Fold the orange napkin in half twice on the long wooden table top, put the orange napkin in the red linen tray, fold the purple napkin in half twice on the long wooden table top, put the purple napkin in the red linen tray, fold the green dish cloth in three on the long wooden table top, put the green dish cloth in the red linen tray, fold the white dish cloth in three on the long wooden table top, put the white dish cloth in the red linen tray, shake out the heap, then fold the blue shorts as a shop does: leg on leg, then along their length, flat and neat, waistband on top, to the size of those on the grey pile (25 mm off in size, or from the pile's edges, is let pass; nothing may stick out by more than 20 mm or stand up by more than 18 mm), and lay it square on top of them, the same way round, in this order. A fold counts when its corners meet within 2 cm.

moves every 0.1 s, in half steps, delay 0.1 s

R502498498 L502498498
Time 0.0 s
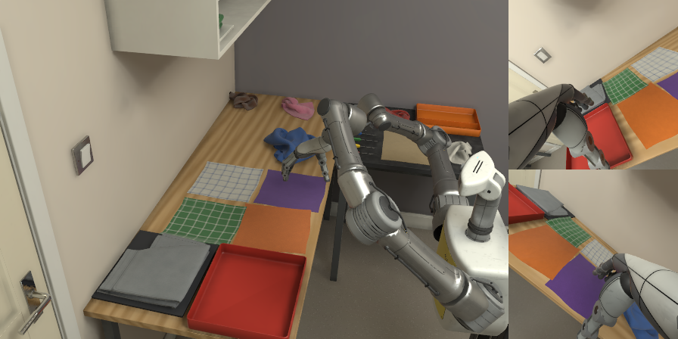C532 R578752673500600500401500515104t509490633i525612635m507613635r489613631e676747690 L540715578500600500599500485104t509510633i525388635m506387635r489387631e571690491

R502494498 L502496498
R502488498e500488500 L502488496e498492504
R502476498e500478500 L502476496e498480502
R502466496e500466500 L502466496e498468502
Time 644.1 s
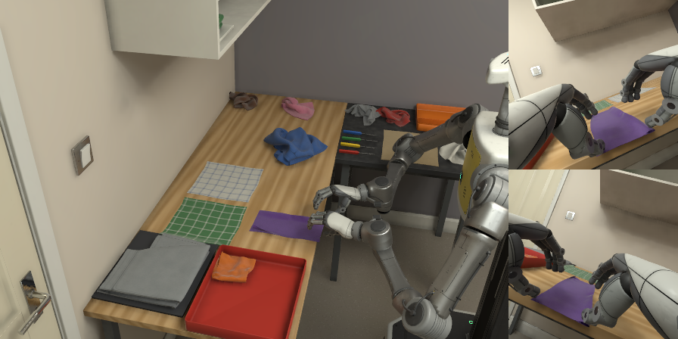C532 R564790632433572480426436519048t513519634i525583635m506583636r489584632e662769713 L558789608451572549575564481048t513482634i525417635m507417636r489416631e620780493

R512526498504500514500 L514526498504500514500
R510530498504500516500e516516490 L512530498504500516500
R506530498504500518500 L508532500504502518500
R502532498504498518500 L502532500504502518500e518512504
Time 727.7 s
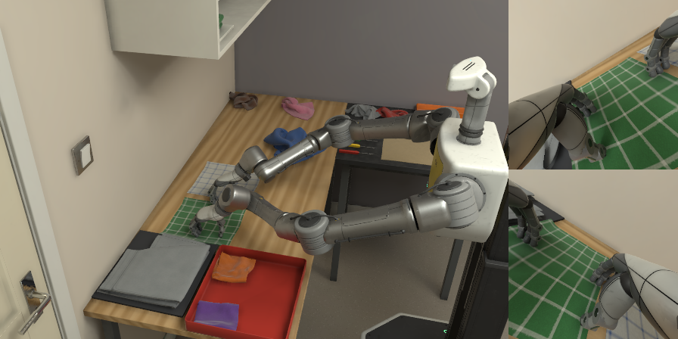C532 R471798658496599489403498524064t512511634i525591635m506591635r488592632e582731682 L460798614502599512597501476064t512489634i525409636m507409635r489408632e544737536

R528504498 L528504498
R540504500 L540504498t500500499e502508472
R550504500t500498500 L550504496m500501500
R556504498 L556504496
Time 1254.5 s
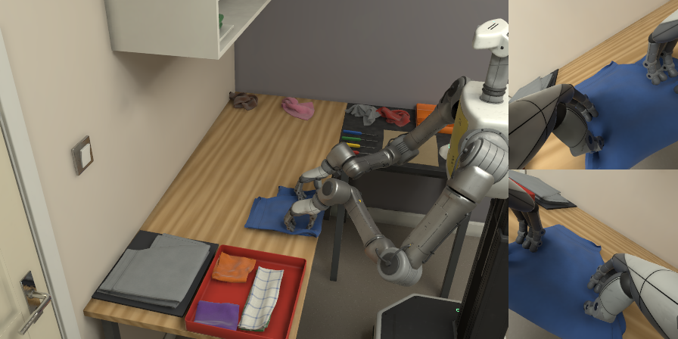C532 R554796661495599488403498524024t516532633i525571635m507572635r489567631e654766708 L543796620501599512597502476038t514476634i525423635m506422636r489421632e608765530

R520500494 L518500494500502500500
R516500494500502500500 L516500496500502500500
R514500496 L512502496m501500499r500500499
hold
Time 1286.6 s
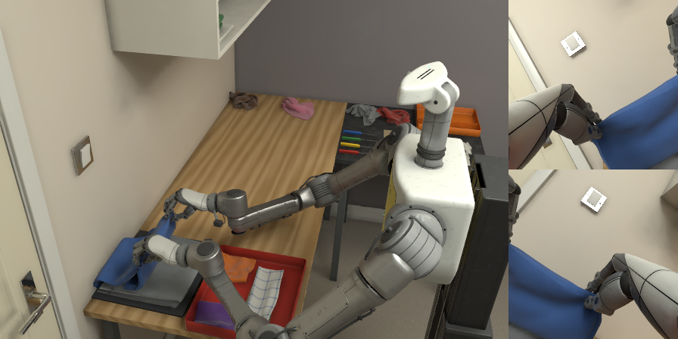C532 R431761587431572510430431518003t516536636i526555636m507557636r489551631e562755616 L418761537435572524570569482004t516463636i526445636m506442637r489449630e516753446

R532520492500500494500t505538483e516506506 L532520492500500494500t505461483e512508488
R530522494t505538483e516506506 L530520494500500494500t505461483e510506488
R530522492498500496500t505538483 L530524492498500494500t505461483
R530522492498500494500t505538483 L530522492498500496500t505461483
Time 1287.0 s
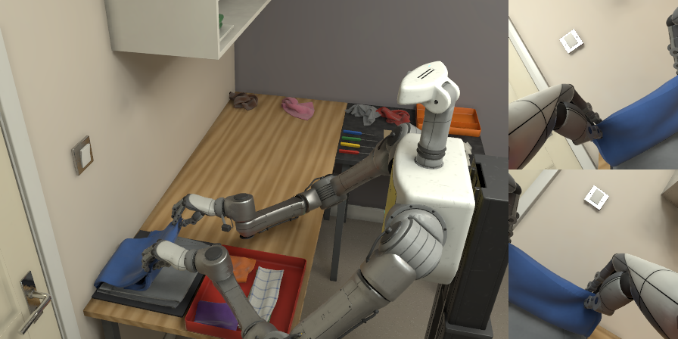C532 R437766586434574509428433518003t516536636i526555636m507557636r489551631e567757617 L425766535438575523573566482004t516463636i526445636m506442637r489449630e519755443

R530522494498500494500t505538483 L528522492498500496500t505461483
R528524494500500494500t505538483 L528524492498500494500t505461483
R528526494500500494500t505538483 L528524494498500494500t505461483
R526526494498500494500t505538483 L528526494498500494500t505461483
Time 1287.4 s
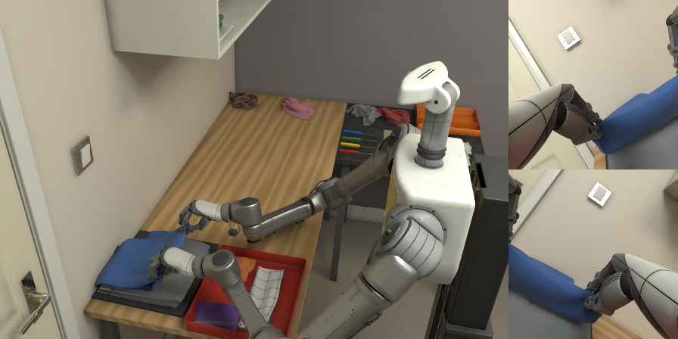C532 R443772584437577509425436519003t516536636i526555636m507557636r489551631e571760617 L430772533440577522575563481003t516463636i526445636m506442637r489449630e523758441

R526526494498500494500t505538483 L528526494500500494500t505461483
R526526492498500494500t505538483 L526526494500500494500t505461483e510506492
R526524492500500494500t505538483 L526526494498500494500t505461483
R526524494500500492500t505538483 L524524492498500492500t505461483
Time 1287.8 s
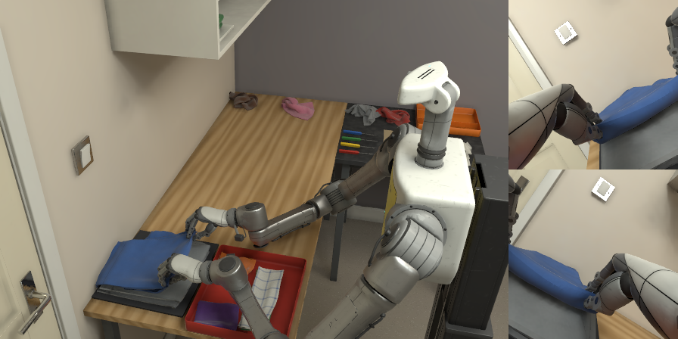C532 R448778583440580508423440520003t516536636i526555636m507557636r489551631e575762617 L436778532444580521578560481003t516463636i526445636m506442637r489449630e526760439

R524526496498500492500t505538483e508502506 L522524494498500492500t505461483
R520522496498500492500t505538483 L520522496498500492500t505461483
R516516496498500492500t505538483 L518518496498500492500t505461483
R514510496t505538483 L514512496t505461483
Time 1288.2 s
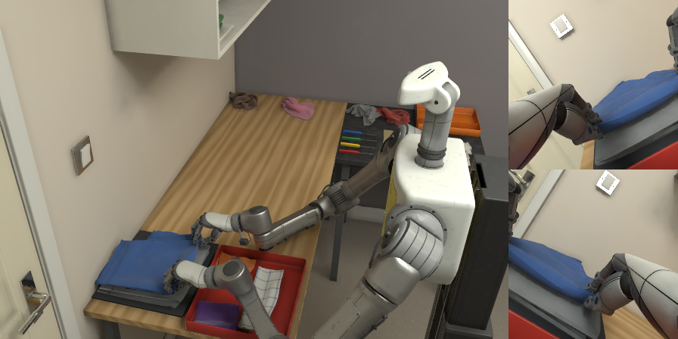C532 R453783582445583507419445520003t516536636i526555636m507557636r489551631e577763618 L440783531448583520581555480003t516463636i526445636m506443637r489449630e528761438

Rt505538483 Lt505461483
R504502498500500498500t505538483 L504500500t505461483
Rt505538483 Lt505461483
Rt505538483 Lt505461483
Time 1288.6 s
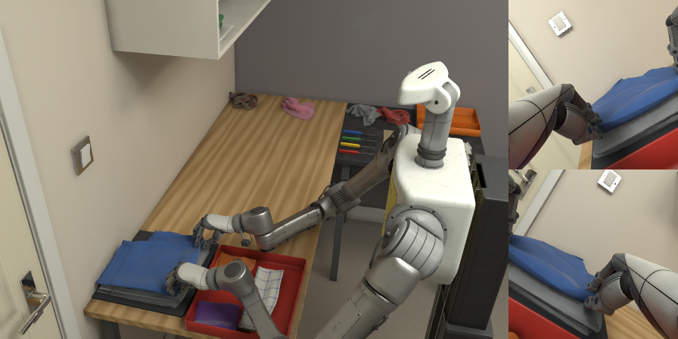C532 R453785582446584507418446520003t516536636i526554636m507557636r489551631e577763618 L441784531449583520581555480003t516463636i526445636m506443637r489449630e529762438

R502496500t505538483 Lt505460483
Rt505538483 Lt505460483
Rt505538483 Lt505460483
R500498500t505538483 Lt505460483
Rt505538483 L500500500t505460483
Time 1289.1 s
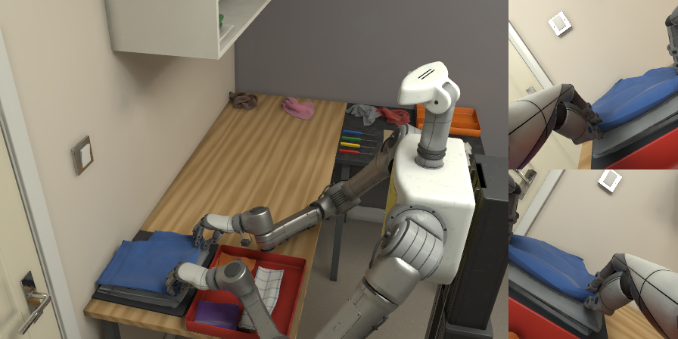C532 R453784582446584507418446520003t516536636i526554636m507557636r489551631e577763618 L441784531449583520581555480003t516463636i526445636m506443637r489449630e529762438

Rt505538483 Lt505460483
Rt505538483 L502498500t505460483
Rt505538483 Lt505460483
Rt505538483 L504498498500500498500t505460483
R506498498498500498500t505538483 L506498498498500496500t505460482
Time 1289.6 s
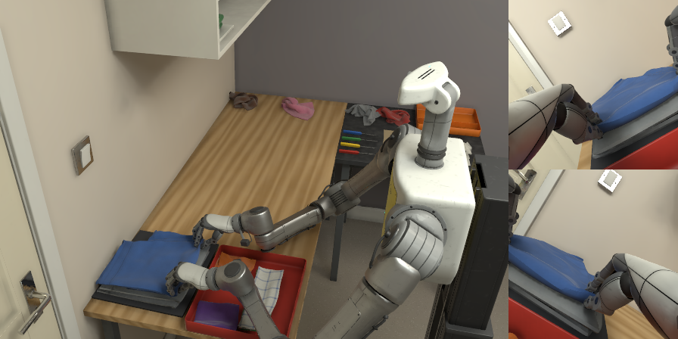C532 R453784582446584507418446520003t516536636i526554636m507557636r489551631e577763618 L441784531449584520582554480003t516463636i526445636m506443637r489449630e529762438

R508498498498500494500t505538483 L508498498498500494500t505460482
R510496498498500494500t505538483 L508496498498500494500t505460482
R510496498498500494500t505538483 L510498498498500494500t505460483
R510498498500500494500t505538483 L510498498498500494500t505460483
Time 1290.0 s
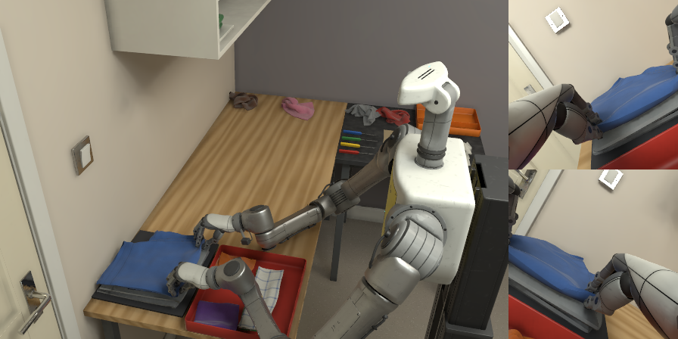C532 R455784581449586505416449521003t516536636i526554636m507557636r489551631e577763619 L442784530453586519584551479003t516463636i526445636m506443637r489449630e528761437

R508496498500500494500t505538483 L508498498500502494500t505460483
Rt505538483 Lt505460482
Rt505538483 Lt505460482
Rt505538483 Lt505460482
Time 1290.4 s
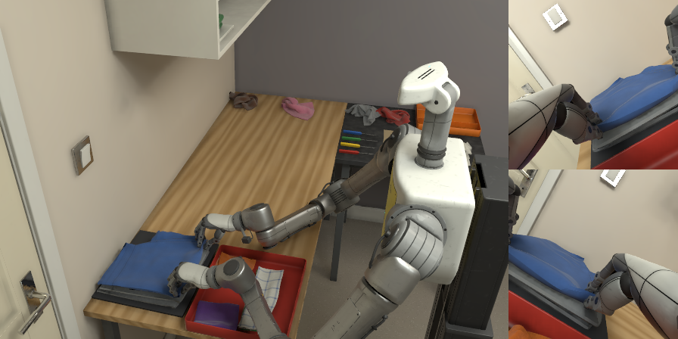C532 R456784581451587505415452521003t516536636i526554636m507557636r489551631e577762619 L443784530455587519585548478003t516463636i526445636m506443637r489449630e528761437

Rt505538483 Lt505460482
R502498500t505538483 Lt505460482
Rt505538483 Lt505460482
R502500500t505538483 Lt505460482
Rt505538483 Lt505460482
Rt505538483 Lt505460482
Rt505538483 Lt505460482
Rt505538483 Lt505460482
Rt505538483 Lt505460483r500502499
Rt503528489i497489495m499495496r500504500 L504496500t504470488i496512495m500506496r500496500
R504496500500500498500t500507496i499507500m500509499r499516502 L504496500498500498500t500492495i499494499m500492498r500484501
R504496498t498490498i500519501m500518500r500520501 L504496498t498510498i500481500m500483499r500479501
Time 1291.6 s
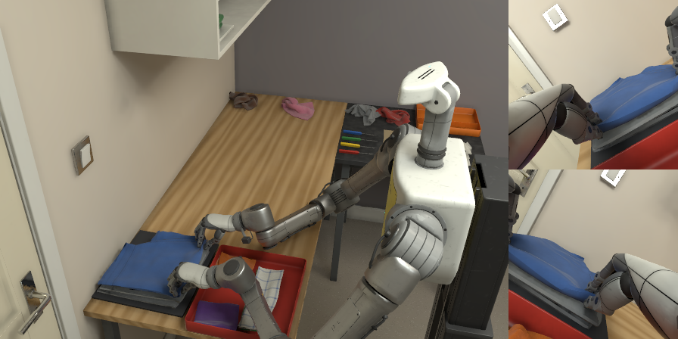C532 R456785581452587505415452521004t516537635i526555636m507558636r489553631e577762619 L443784530455587519585548478004t516462636i526443636m507441637r489446630e527760437

R504496498500500496500t498485499i500521500m500516499r500522500 L504496498500498496500t498515499i500480500m500485499r500478501
R504496498t497482500i499519498m499514499r500513499 L506496498t497518499i499481498m500485499
R504496500498500498500t499493500i499508499m500506500r500507500 L504496500500500498500t499508500i499493499m500494500
R504496500498500498500t500499500i499501499r500502500 L504496498498500498500t500501500i500499499m500498500
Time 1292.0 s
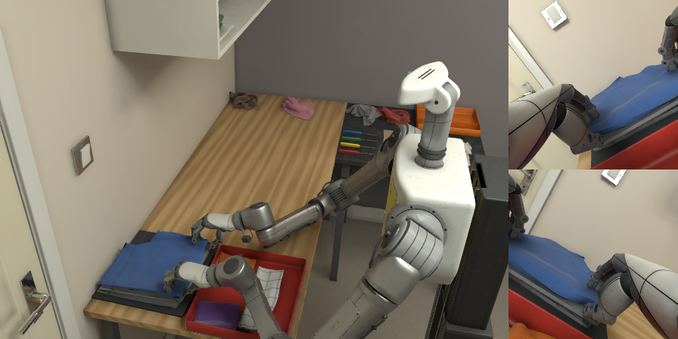C532 R456784581453588505414454521039t514523634i525578635m506577635r489577631e576762620 L444784530457588518586546479039t514477634i525421635m506422635r489422632e527760437

R504496500i500498500 L504496498498500498500
R504496498500500498500m500499500 L504496498500500496500
R506496498500500496500 L504496500i500501500
L504496500500500498500
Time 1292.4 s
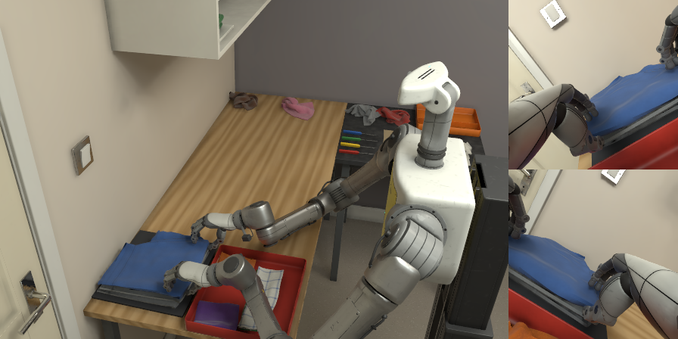C532 R457784581455589504413455522038t514523634i525578635m507578635r489578631e576761620 L444784530459589518587544479038t514476634i525422635m506422635r489422632e527760437

R504496500500500498500 L506496500498500498500e490490498
R504496500498500498500 L504496498498500498500e490490498
R504496498498500496500 L504496498500500498500
L504496500500500498500
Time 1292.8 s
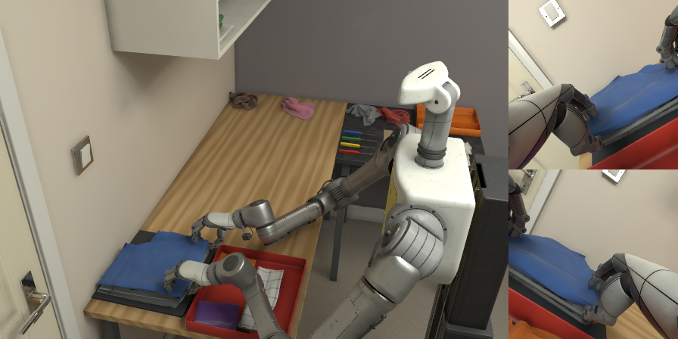C532 R458783581457590503412457522038t514524634i525578635m507578635r489578631e576760621 L445783530460590517588543478038t514476634i525422635m506422635r489422632e526759436

hold
hold
hold
R506492498500500498500 L506494498500500498500
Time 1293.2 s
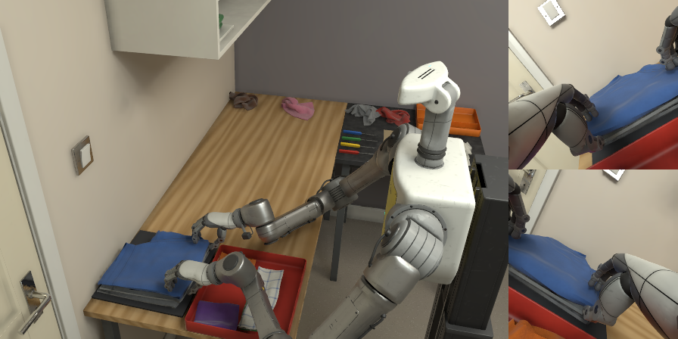C532 R458783581458591503412458522038t514524634i525578635m507578635r489578631e575760621 L445783530461590517588542478038t514476634i525422635m506422635r489422632e525758436

R510488498500500496500 L508488498498500496500
R512482498498500494500 L512480496498500494500
R514476496498500492500 L514476496498500492500
R516470496 L516472496498500492500
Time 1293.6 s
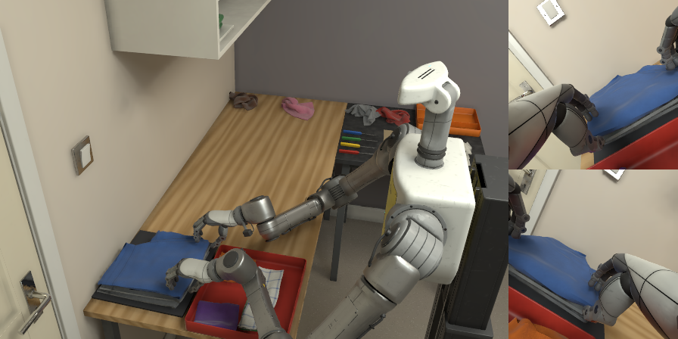C532 R460780580461592502410462523038t514524634i525577635m507578635r489578631e575759622 L447780529465592516590538478038t514476634i525423635m506422635r489422632e524757435

R516468496500500496500e488486512 L516468496
R514470496500500496500 L514468496500500496500
R512472496500500496500 L512472496
R508476498500500496500 L508476498498500498500
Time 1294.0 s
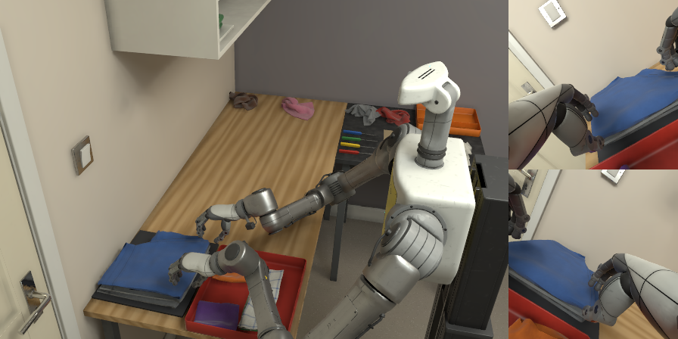C532 R463774579464593502409464523038t514524634i525577635m507578635r489578631e573757624 L450774528468593516591535478038t514476634i525423635m506422635r489422632e523756434

R506482498 L506482500498500498500
R504488500
L502496500
hold
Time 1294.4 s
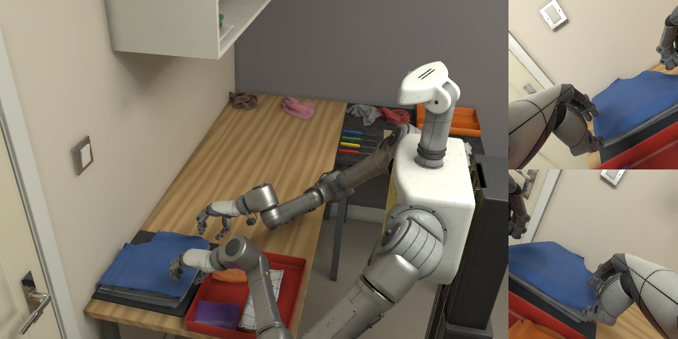C532 R463772579465594502409465523038t514524634i525577635m507578635r489578631e573756625 L451772528469594515591534477038t514476634i525423635m506422635r489422632e522755435

hold
R488498500498500498500 L490498500500500498500
R474498500 L476498504e480484508
R458498502498500496500 L460496508500500496500
R446496502496500496500 L448496510500502494500
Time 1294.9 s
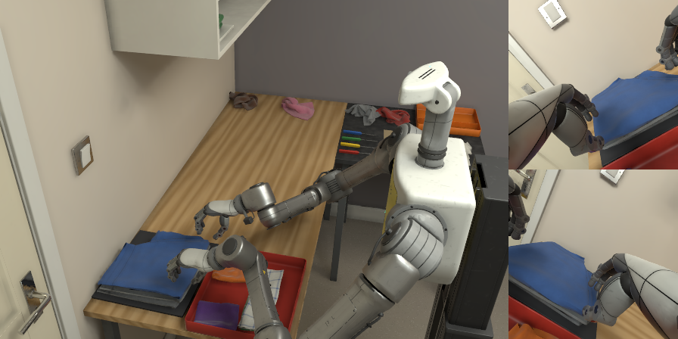C532 R460772579466594501408467523038t514524634i525577635m507578635r489578631e568754623 L447772529470594515592533477038t514476634i525423635m506422635r489422632e518752436

R436494502496500496500e446472484 L438496514502502494500
R430494504496500494500 L432494514502500494500
R428494504496500494500 L430492514500500494500
R428494504496500494500 L430494514500500494500
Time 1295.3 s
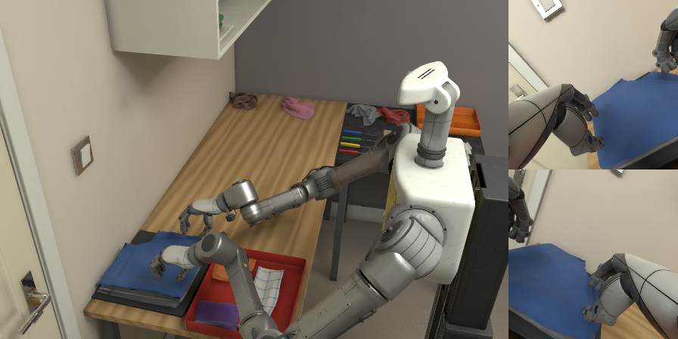C532 R445772580471596498407472524038t514524634i525577635m507578635r489578631e557748620 L433772532475596515593528477038t514476634i525423635m506422635r489422632e511746443

R428492504498500496500 L430494514502500494500
R426492504498498496500 L430494514502500494500e462458542
R426494504496498494500 L430494514500500494500
R428494504496500494500 L430492514500500494500
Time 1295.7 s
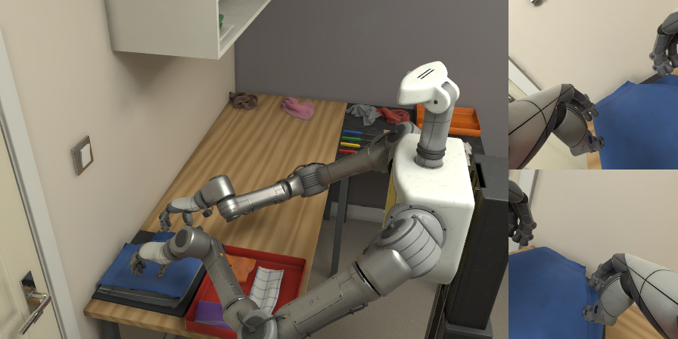C532 R429771581476597496405478523038t514524634i525577635m507578635r489578631e544740613 L418771536481597515595523476038t514476634i525423635m506422635r489422632e504738452

R434494502496500496500 L436494514502500494500
R442494502498500498500 L444494512502500496500
R456494502498500498500 L456494508500500496500
R470494502 L470494506
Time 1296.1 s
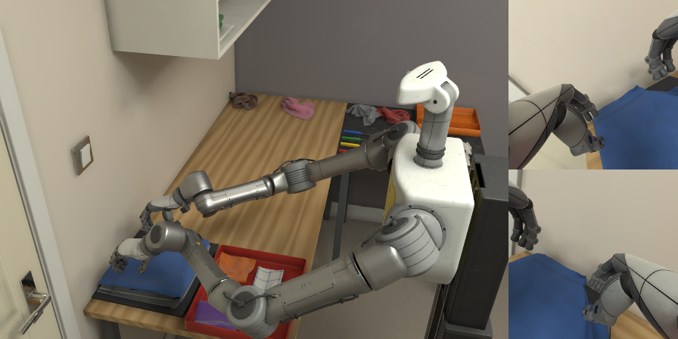C532 R415771582480598493404482524038t514524634i525577635m507578635r489578631e535732605 L405771539486598516595518476038t514476634i525423635m506422635r489422632e499731462

R486496502 L486494504
L498496500
hold
hold
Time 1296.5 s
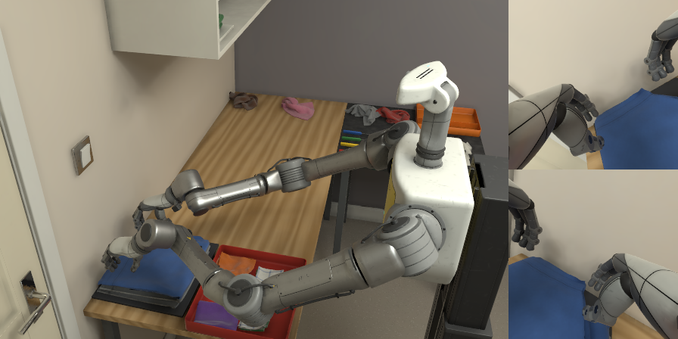C532 R412771582480598492404483524038t514524634i525577635m507578635r489578631e533731603 L402771539486598516596517476038t514476634i525423635m506422635r489422632e498729464

R512490500t500498500i500503500m500503500r500503500e498494508 L512490496t500502500i500498500m500498500r500498500
R524480500500500498500t499494500i500506500m500506500r500506500 L522480492t499506500i500494500m500495500r500495500
R538468500t499491500i500509500m500509500r500509500 L536470488498500498500t499509500i500491500m500491500r500492500
R550460500502500496500t498489500i500510500m500510500r500510500 L546464484t498510500i500490500m500490500r500490500
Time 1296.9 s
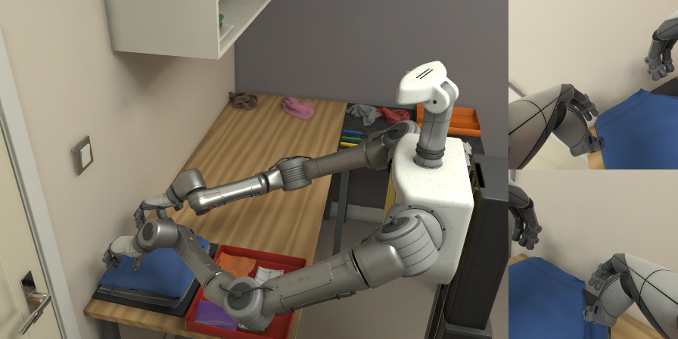C532 R415768582481598493404483524046t514520634i525582635m507582635r489582631e535731608 L404768538486598516596517476045t514480634i525419635m507419635r489418632e499730459

R560458500t498489500i500511500m500511500r500511500 L554458480496500496500t498511500i500489500m500489500r500489500
R564458498502500496500t498489500i500511500m500511500r500511500 L558456478t498511500i500489500m500489500r500489500e498494458
R566460500502500494500t498489500i500511500m500511500r500511500 L562458478496500496500t498511499i500489500m500489500r500489500
R568462502502500494500t498489500i500511500m500511500r500511500 L564462478494500496500t498511499i500489500m500489500r500489500
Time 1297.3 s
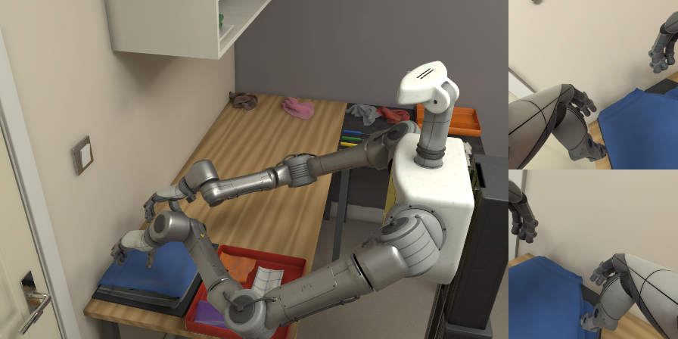C532 R428760582482598494404484524073t511506634i525596635m507596635r489596631e541733616 L416760534487598514596516476072t511493634i525405635m507405635r489404632e499731449

R570466500502500494500t498489500i500511500m500511500r500511500 L564466476t498511500i500489500m500489500r500489499
R572468500502500494500t498490499i500509500m500511500r500510500e522500532 L566468476496500496500t498511500i500490500m500489500r500489499
R572468500504500494500t499493499i500504501m500508500r500508500e520496532 L566468474496500494500t499508500i499496501m500492500r500491500
R572468500502500494500i500504500 L568470474494500494500i500496500r500495500
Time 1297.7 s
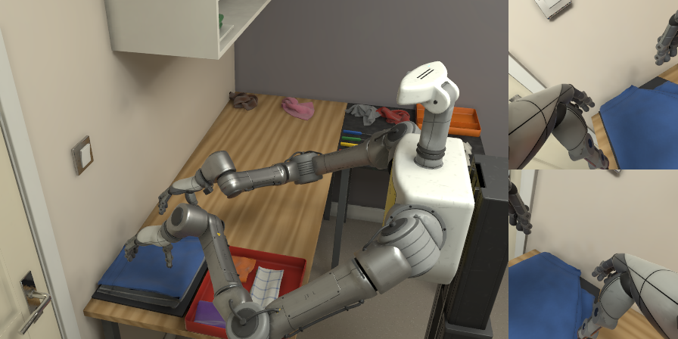C532 R442753582485599496404486524101t509493634i525610635m507610636r489610632e547735624 L429752529489599511596514476102t509508634i525390635m507390636r489390631e501732441

R574470502502500494500 L568472474
R574472502502500494500 L568472476494502496500i500498499m500499500
R576474500504500494500 L568474474
R576474500504500492500 L570474472494500496500e504494474
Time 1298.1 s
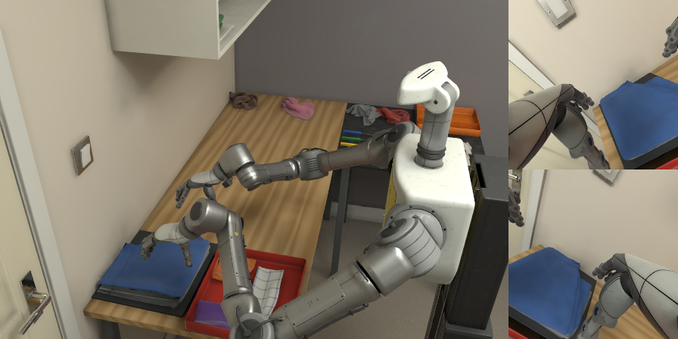C532 R458747582487599497404488524104t509490633i525611635m507613636r489613632e553736629 L443747523490599508596511476104t509510633i525388635m507388636r489387631e503732435

R576476500 L572476472e504492474
R578478502502500494500 L572478472494500494500
R580480502502500494500 L572482472
R578482502502500494500e518498518 L570482472494500496500
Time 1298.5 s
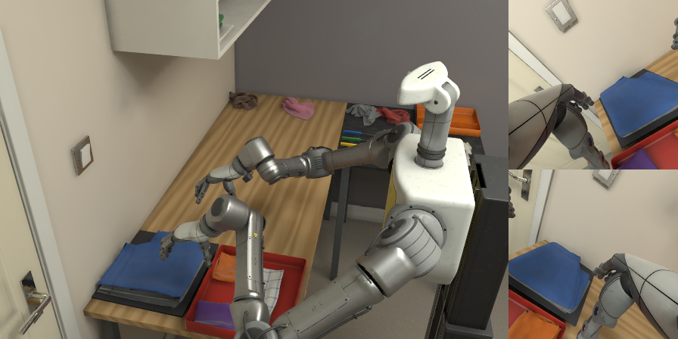C532 R474742582490600499403491524104t509490633i525611635m507613636r489613632e558737633 L458742517492600505597509476104t509510633i525388635m507387636r489387631e505732429

R574486502504500494500e518498518 L568486472494500496500
R566488500502500494500e514500510 L560488476
R552492500502500494500e512500508 L548492480496500496500
R538496500 L536494486
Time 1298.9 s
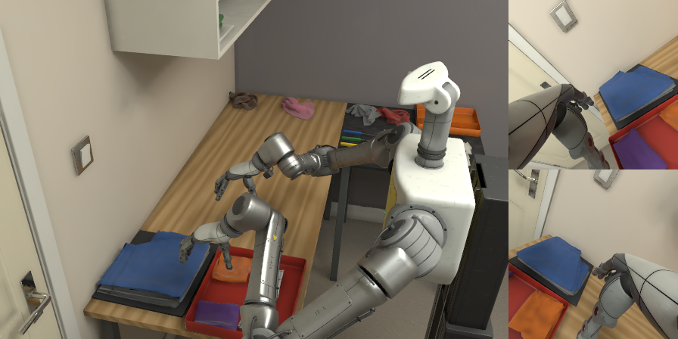C532 R489740582493600500403493524104t509490633i525611635m507613636r489613632e562737637 L471739511493600503597507476104t509510633i525388635m507387636r489387631e507733425

R522498500 L520498492
hold
hold
hold
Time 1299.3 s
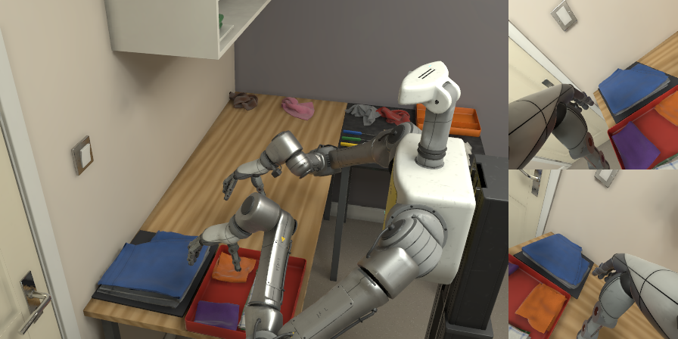C532 R492739583495600501403494524104t509490633i525611635m507613636r489613632e563737637 L474739509494600501597506476104t509510633i525388635m507387636r489387631e507733425

hold
hold
hold
hold
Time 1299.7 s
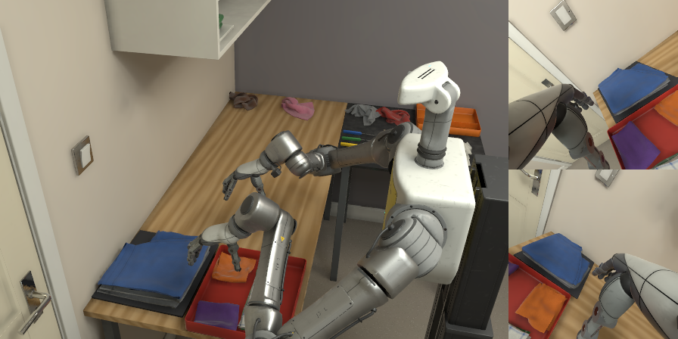C532 R492739582495600501403495524104t509490633i525611635m507613636r489613632e563737637 L474739509495600501597505476104t509510633i525388635m507387636r489387631e507733425

hold
hold
hold
hold
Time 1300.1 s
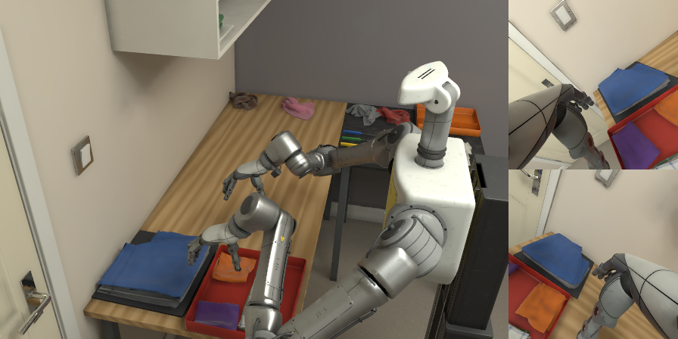C532 R492739582495600501403495524104t509490633i525611635m507613636r489613632e563737637 L474739509495600501597505476104t509510633i525388635m507387636r489387631e507733425

done
